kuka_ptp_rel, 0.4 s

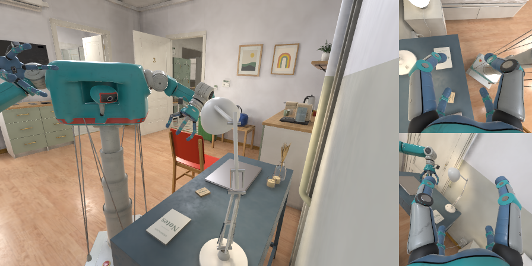R joints 35 43 -9 135 86 -51 99, 380 -87 564, 30 95 -7, 93 -30 -20, 126, tips 0 -73 123, 72 0 123, 0 72 123, -72 0 123. L joints -13 61 24 130 97 -84 109, 307 363 337, 27 -56 -78, -21 -83 52, 90, tips 0 52 123, 51 0 123, 0 -51 123, -51 0 123. Torso joints 579. Camera 1071 307 574, -94 18 -30, 18 98 4

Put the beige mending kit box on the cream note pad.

R: PTP_REL {A1 0.24, A2 0.04, A3 0.05, A4 -0.06, A5 0.05, A6 -0.07, A7 0.18}
L: PTP_REL {A1 -6.34, A2 -3.14, A3 -6.53, A4 -3.48, A5 -13.57, A6 2.75, A7 3.83}
SET_torso({t1 -1.4})
